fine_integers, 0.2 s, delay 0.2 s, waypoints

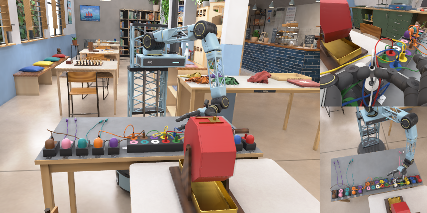R 862 10 101, 49 -81 -32, -86 -52 -2, 6, tips 0 -19 158, 30 97 175, 0 10 159, -30 98 175. Base. Camera 1984 -549 614, -91 29 -31, 30 95 4
86234,1023,10097,18915,-10903,13702,585,0,-1871,15846,3034,9670,17509,0,1044,15929,-3034,9762,17480,0,0,0

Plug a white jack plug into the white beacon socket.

86348,896,8236,19024,-10875,13548,0,0,728,14000,3034,9576,17588,0,-2495,13102,-3034,9649,17551,4,0,-7
